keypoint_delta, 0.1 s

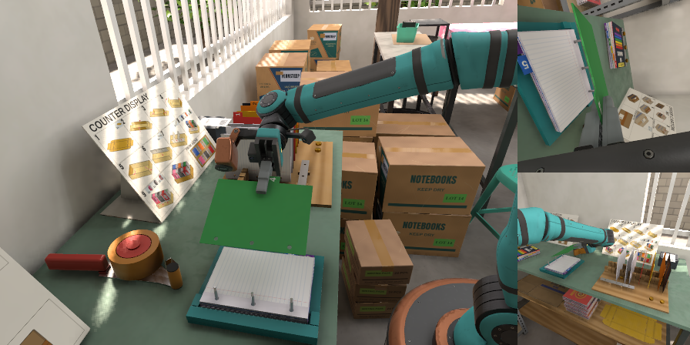R -13 382 580, -20 40 -89, -8 -92 -39, 1. Base. Camera 1369, -3 51 86, 100 5 0

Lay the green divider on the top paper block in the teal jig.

R503565459495464486497471493 B500500500
